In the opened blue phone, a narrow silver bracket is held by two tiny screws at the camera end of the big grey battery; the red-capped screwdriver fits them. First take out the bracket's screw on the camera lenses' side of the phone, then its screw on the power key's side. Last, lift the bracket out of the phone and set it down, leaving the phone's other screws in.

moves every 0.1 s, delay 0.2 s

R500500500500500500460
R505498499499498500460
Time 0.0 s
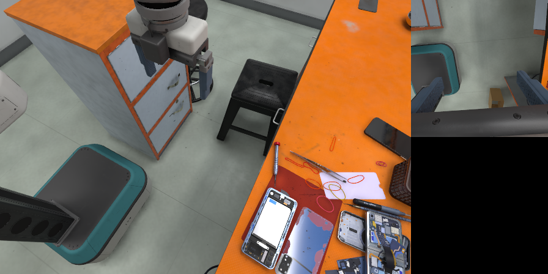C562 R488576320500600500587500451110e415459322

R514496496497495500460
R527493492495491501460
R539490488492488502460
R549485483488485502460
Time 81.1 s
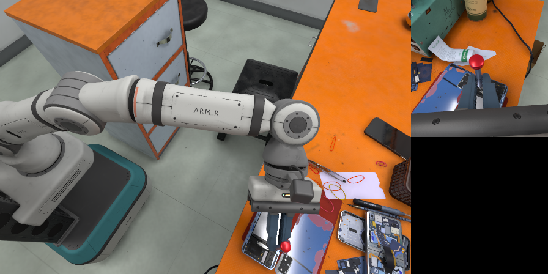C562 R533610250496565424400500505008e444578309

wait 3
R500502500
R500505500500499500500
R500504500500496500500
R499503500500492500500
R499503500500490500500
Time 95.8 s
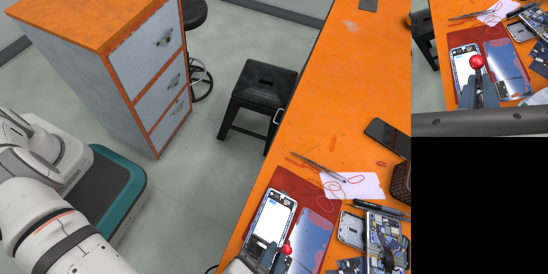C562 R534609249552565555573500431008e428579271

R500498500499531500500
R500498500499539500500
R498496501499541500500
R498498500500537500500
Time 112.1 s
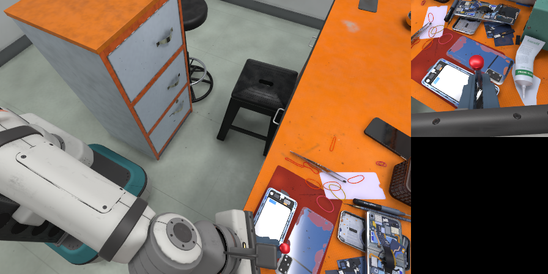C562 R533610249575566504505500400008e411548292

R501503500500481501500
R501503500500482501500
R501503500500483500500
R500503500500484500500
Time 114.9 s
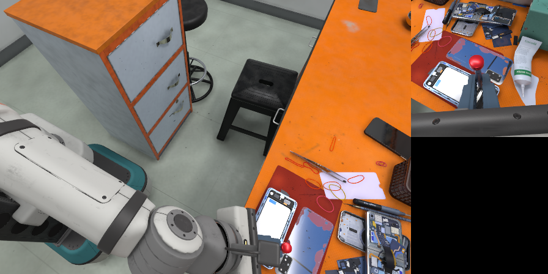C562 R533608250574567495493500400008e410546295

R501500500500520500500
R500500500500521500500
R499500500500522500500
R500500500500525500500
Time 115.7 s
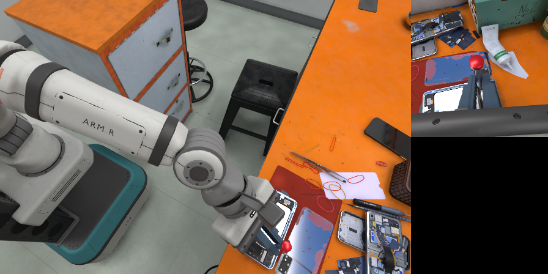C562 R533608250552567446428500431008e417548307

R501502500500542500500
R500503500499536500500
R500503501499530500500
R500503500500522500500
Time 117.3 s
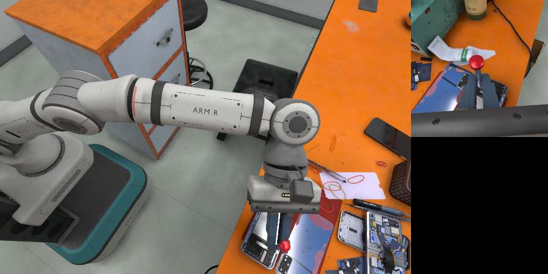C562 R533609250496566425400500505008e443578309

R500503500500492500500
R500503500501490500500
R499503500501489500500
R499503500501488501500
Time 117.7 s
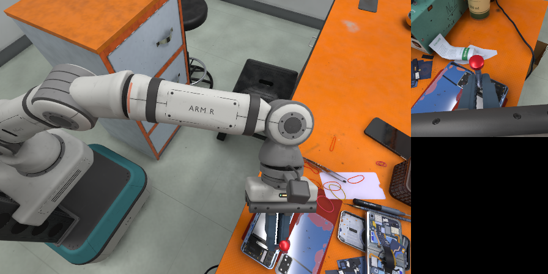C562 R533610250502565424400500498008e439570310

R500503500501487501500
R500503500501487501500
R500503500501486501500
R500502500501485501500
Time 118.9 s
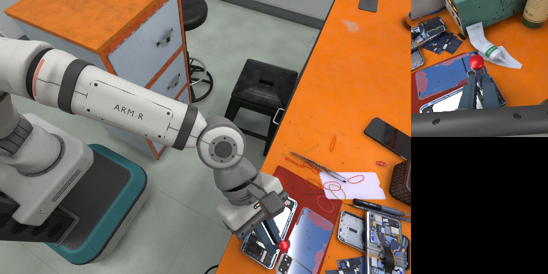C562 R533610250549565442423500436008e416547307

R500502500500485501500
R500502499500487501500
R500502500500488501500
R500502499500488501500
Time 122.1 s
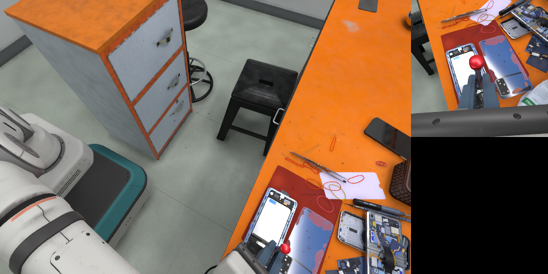C562 R533610250556565551567500426008e425572274

hold
hold
R501499500
R501497500500501501500
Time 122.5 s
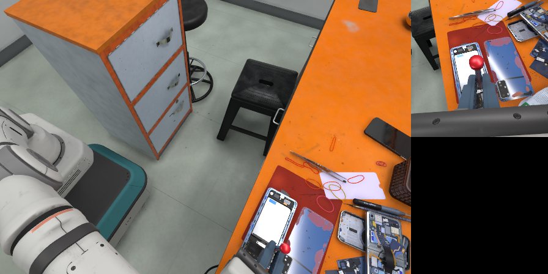C562 R533610250552566555573500432008e428578272

R501496500500510500500
R500496501500520500500
R498495501500526500500
R500498500500533500500
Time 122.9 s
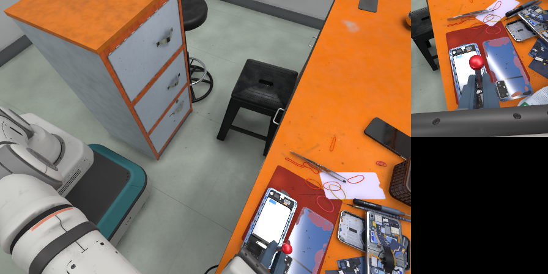C562 R534609249554566552570500428008e426575273

R499498500499541500500
R498497501499541500500
R499498500499536500500
R500500499500533501500
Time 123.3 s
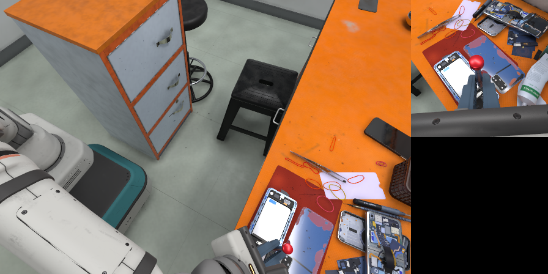C562 R534608250572566523530501404008e414553286

R500499500500530500500
R500498500499525500500
R500499500500521500500
R500500500500520500500
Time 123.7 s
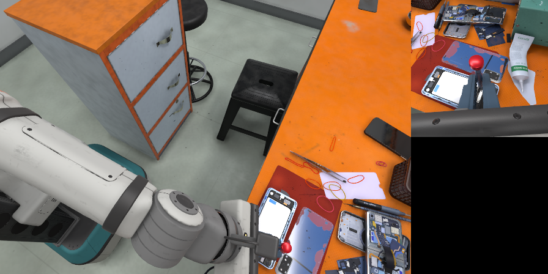C562 R533608250573566483477500403008e409544299

R500501500500521500500
R500500500500522500500
R500500500500525499500
R500501499500528499500
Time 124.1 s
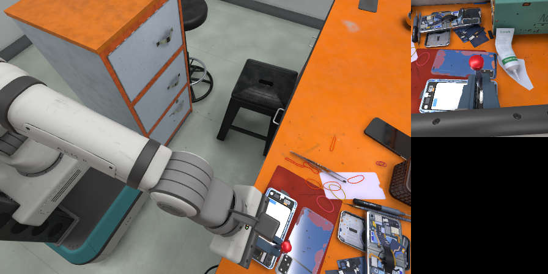C562 R533608250566566465453500412008e410544303

R500500499499531499500
R500500498499536500500
R501501499500542500500
R501502500500542500500
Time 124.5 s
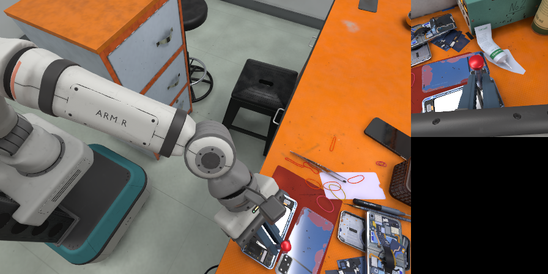C562 R533608250548566443424500436008e417548307

R500503500499535500500
R499502500499529500500
R499502500500521500500
R499502501500511500500
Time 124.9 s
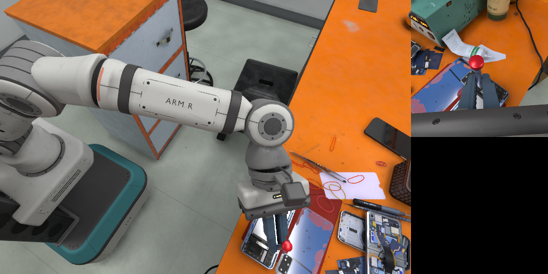C562 R533609250507566425400500490008e439571309

R499500500
hold
hold
hold
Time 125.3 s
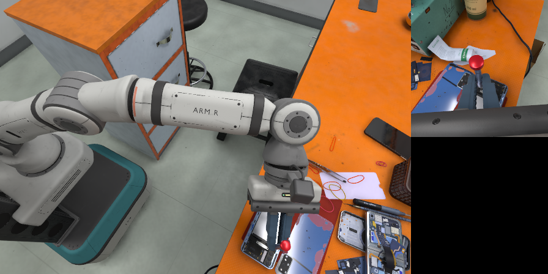C562 R533609250496566425400500505008e444578309

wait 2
R500503500
R500505500
R500504500500496500500
R500503500500492500500
R499503500501489500500
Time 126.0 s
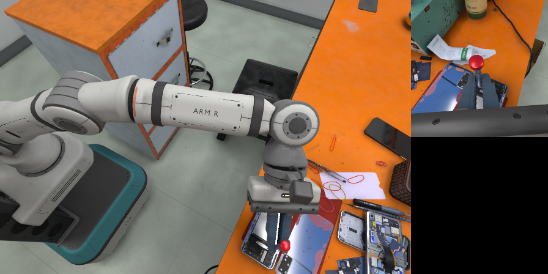C562 R533610250496566425400500505008e443578309

R499503500501489500500
R499503500501488501500
R500503500500488501500
R500503500501487501500
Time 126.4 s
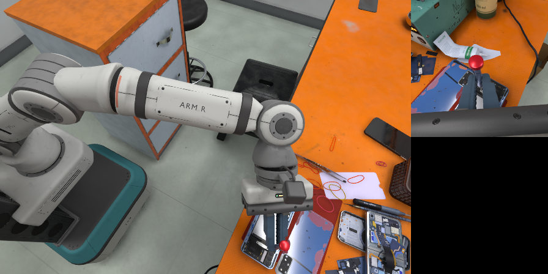C562 R533610250507565425400501492008e437567310

R500502499501486501500
R499502499501485501500
R499502500501484501500
R500502500501482501500
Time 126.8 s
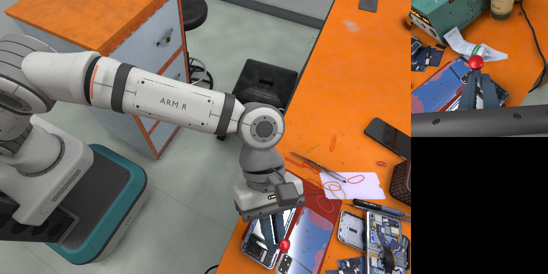C562 R533610250520565427404500473008e430559310

R500502500500481501500
R500502499500481500500
R500502499501481500500
R500502499501480501500
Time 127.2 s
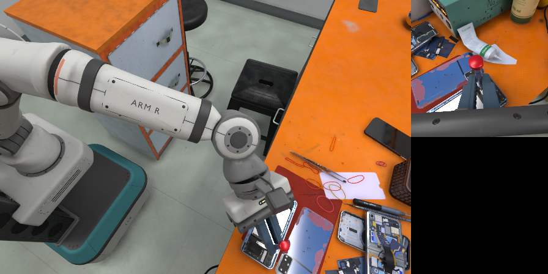C562 R533610250538565434413500450008e422551309

R500502500500481501500
R500502500500483501500
R500502500500485501500
R500502499500487501500
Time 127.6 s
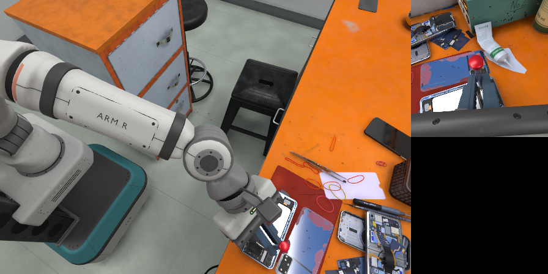C562 R533610250554565447430501428008e415546306

R500502499500488501500
R500502499500488501500
R500502499500489501500
R501502500500489501500
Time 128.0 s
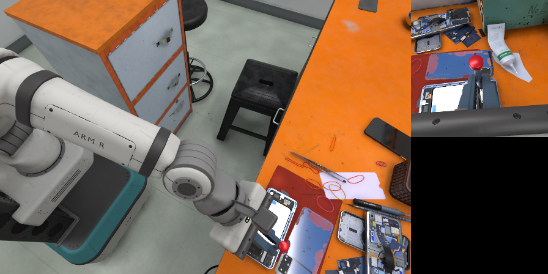C562 R533610250563566459446500416008e412544304

R501502500500489501500
R500502499500489500500
R500502499500490500500
R500502499500490501500
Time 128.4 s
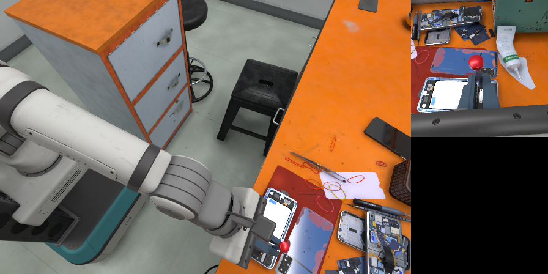C562 R533610250569566470460500408008e410544302

R501502500500489501500
R501502500500488501500
R500502500500488500500
R500502500500487500500
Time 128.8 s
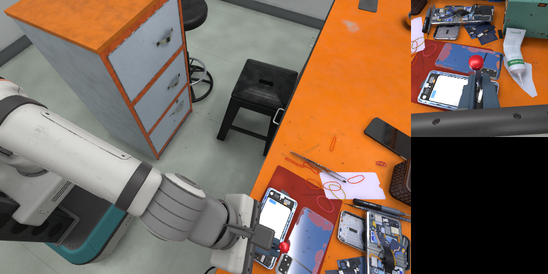C562 R533610250573566481474500403008e409544299

R501503499500485501500
R501503499500483501500
R501502499500482501500
R501502500499481500500
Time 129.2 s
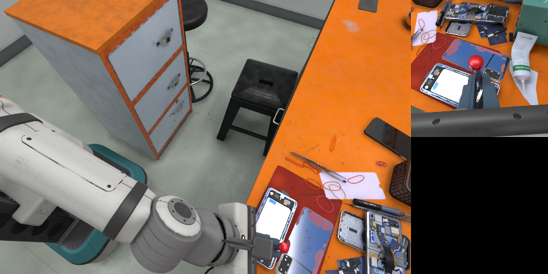C562 R533610249575566497496501400008e410547294

R501502500499480500500
R500502500500480500500
R501503500500481501500
R501503500500482501500
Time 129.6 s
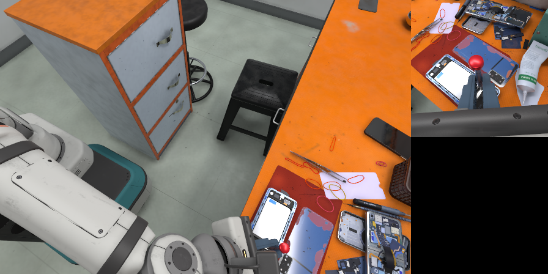C562 R533609249574565517523500403008e413552287

R501503500500483501500
R500503500500484500500
R500503500500485500500
R501503500500486500500
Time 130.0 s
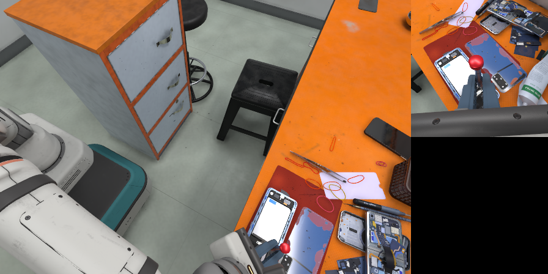C562 R533609249568566533544500410008e417558282

R501503500499487501500
R501503501499488501500
R500503500500489500500
R500503500500490500500
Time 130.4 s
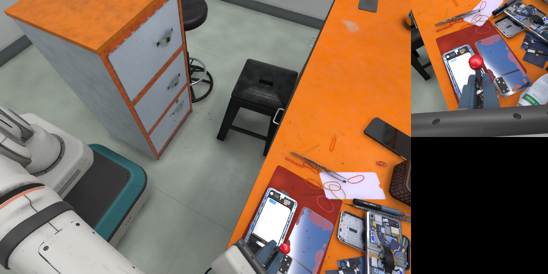C562 R533609250560565546561500421008e422567277

R501502500500490500500
hold
hold
hold
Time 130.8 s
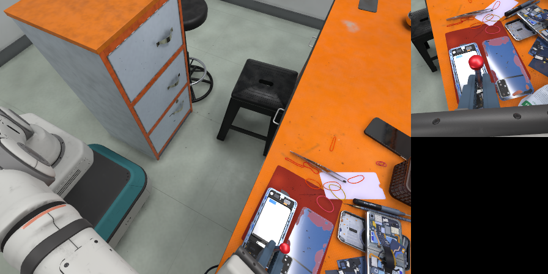C562 R533610250552565555573500431008e428578272

hold
R500500501
R500499501
R500498501
R500496500
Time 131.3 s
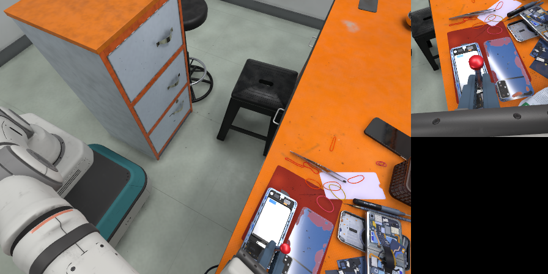C562 R533610250552565555573500432008e428578272

R500495500
hold
hold
hold
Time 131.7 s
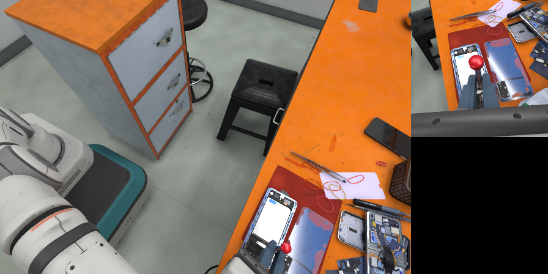C562 R533608250552566555573500432008e428578272

hold
hold
hold
hold
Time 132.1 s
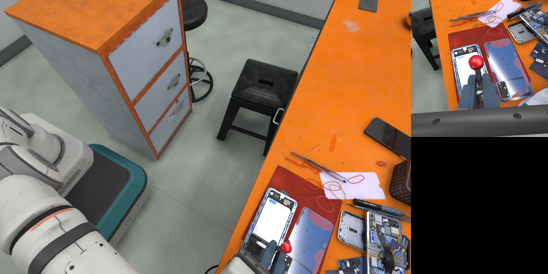C562 R533608250552566555573500432008e428578272

hold
hold
hold
hold
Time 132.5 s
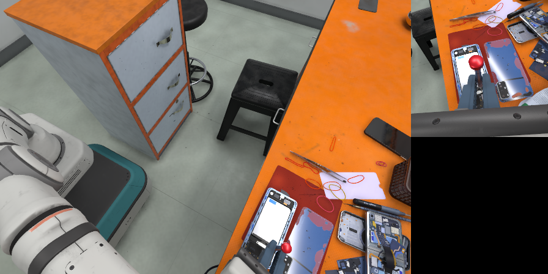C562 R533608250552566555573500432008e428578272

hold
hold
hold
hold
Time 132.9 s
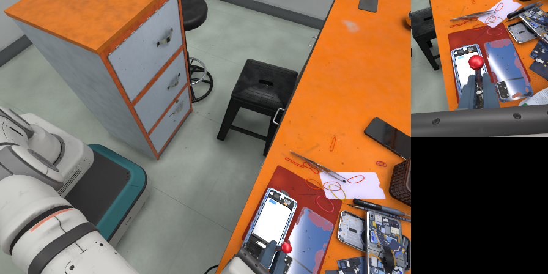C562 R533608250552566555573500432008e428578272

R501494502500502500500
R503490506500504500500
R507489513500510500500
R510494518500515500500
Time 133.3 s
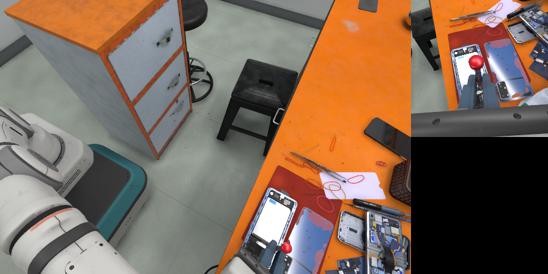C562 R533608250552566555572500431008e427577272

R510497522500518500500
R510500523499519500500
R511500523499519500500
R511499523499519500500
